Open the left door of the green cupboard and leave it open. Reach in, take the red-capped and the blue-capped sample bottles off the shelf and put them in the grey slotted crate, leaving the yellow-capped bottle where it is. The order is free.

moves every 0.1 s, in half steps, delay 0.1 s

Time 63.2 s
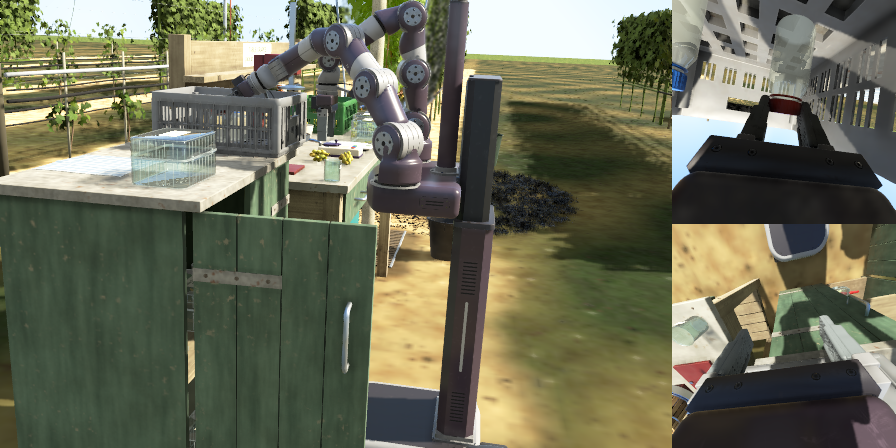C516 R494579779501600500480500402094e553486780 L409561775417556506492500400040e504505725

hold
hold
L501500498501498498518
hold
L502498499500500500500
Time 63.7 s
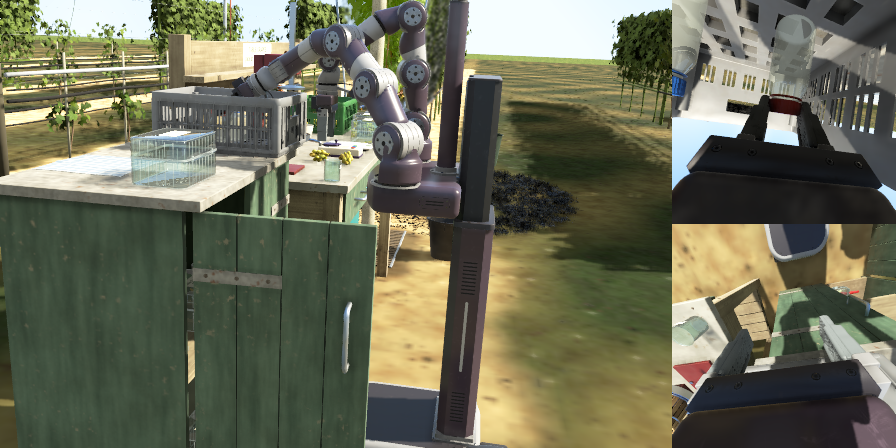C516 R494579779501600500480500402094e553486780 L409562775417556506493500400052e503506725

hold
L502486499
L502468499
L501444498
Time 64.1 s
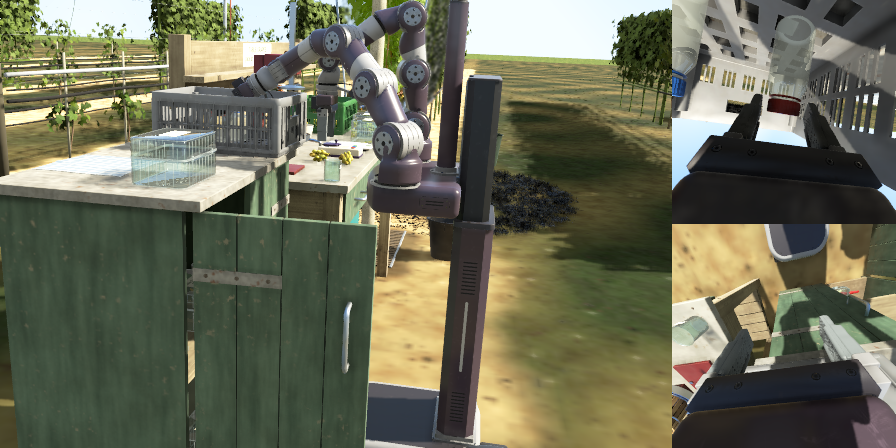C516 R494579779501600500480500402094e553486780 L409561776418556506493500400058e504506725

L503428497
L507414498
L513406497
L528408496500500500536
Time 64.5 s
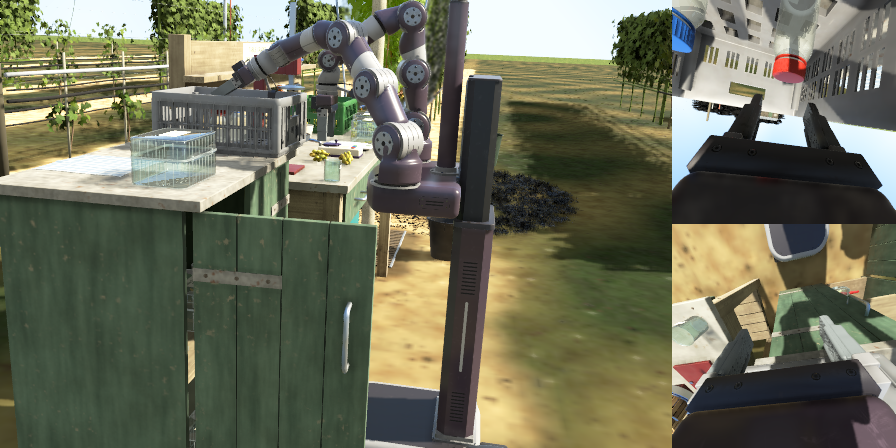C516 R494579779501600500480500402094e553486780 L409548776418556506493500400058e506503723

L545416494
L558428494
L562446495
L555462495
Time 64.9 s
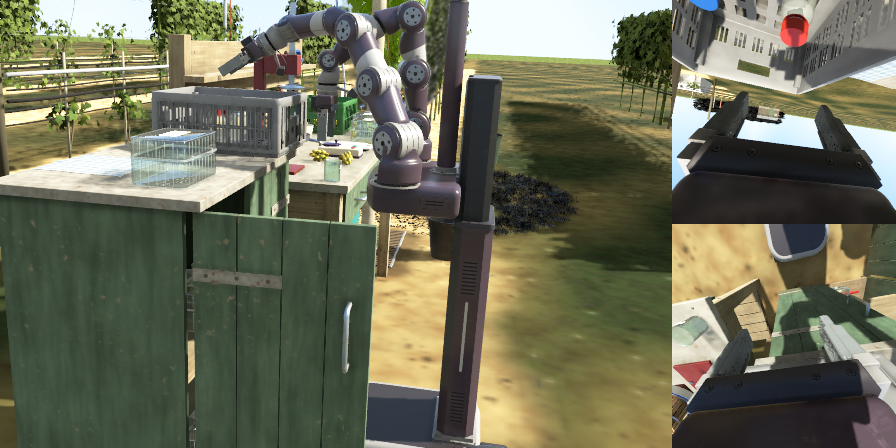C516 R494579779501600500480500402094e553486780 L416532775418556506492500400094e512498719

L543472495
L526484495
L513492497
hold
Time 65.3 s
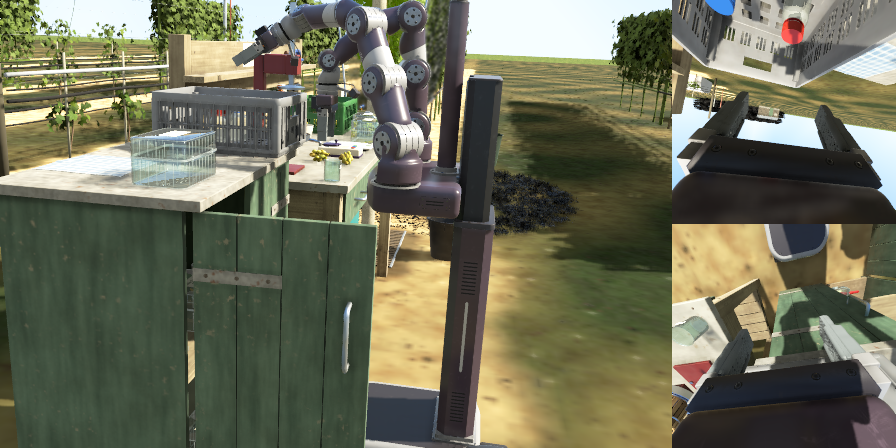C516 R494579779501600500480500402094e553486780 L426524774417556506492500400094e518494716

hold
hold
hold
hold
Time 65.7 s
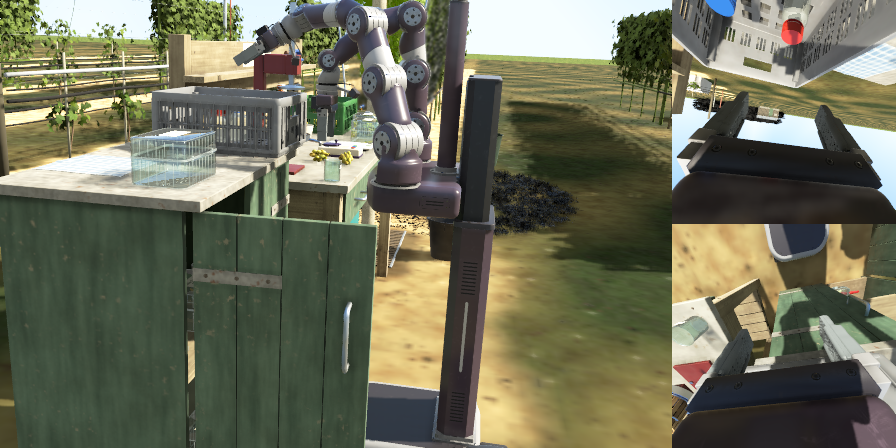C516 R494579779501600500480500402094e553486780 L427524774418556506493500400094e518494716

hold
hold
hold
hold
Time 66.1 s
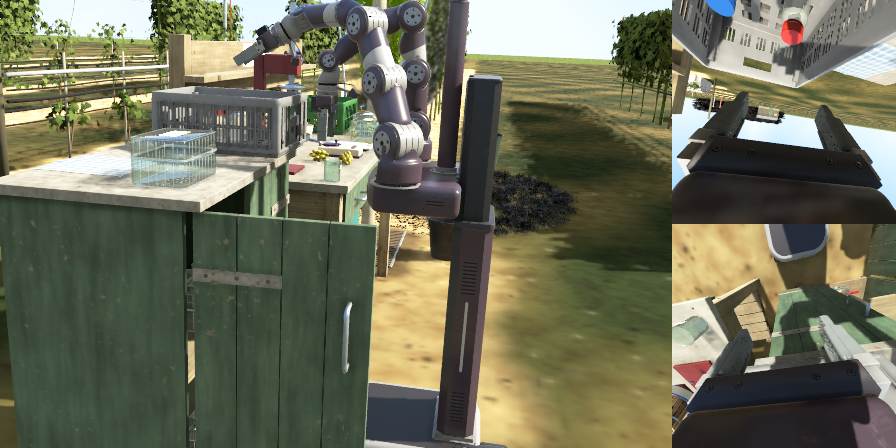C516 R494579779501600500480500402094e553486780 L427524774418556506493500400094e518494716

done
